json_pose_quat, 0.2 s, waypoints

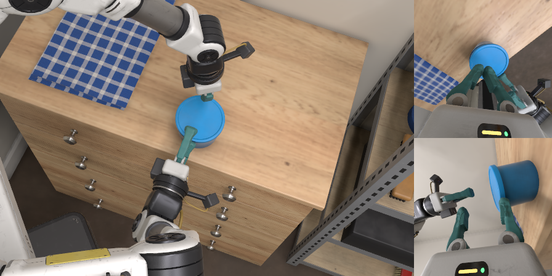R 486 8 101, 70 71 0, 0 0 -100, 55. L 552 74 143, 9 -2 -100, -24 -97 0, 0. Camera 275 -356 1078, 23 33 -91, 90 -43 7
{"right": {"position": [0.486, 0.008, 0.101], "rotation": [0.654, -0.653, 0.269, -0.270], "gripper": 0.055}, "left": {"position": [0.552, 0.074, 0.143], "rotation": [0.005, 0.992, -0.122, 0.045], "gripper": 0.000}}

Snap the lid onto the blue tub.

{"right": {"position": [0.492, 0.014, 0.103], "rotation": [0.654, -0.653, 0.269, -0.271]}}
